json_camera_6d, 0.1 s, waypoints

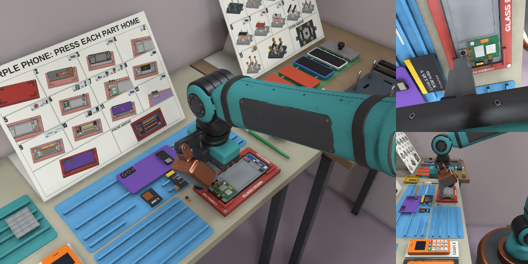R 31 97 880, 0 73 68, 68 50 -54, 0. Camera 702, 0 -73 -68
{"arm": {"position": [0.031, 0.097, 0.880], "rotation": [0.734, -0.462, 0.498, 0.679, 0.498, -0.539], "gripper": 0.000}}

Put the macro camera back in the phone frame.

{"arm": {"position": [-0.014, 0.118, 0.865], "rotation": [0.733, -0.457, 0.503, 0.680, 0.502, -0.535], "gripper": 0.016}}
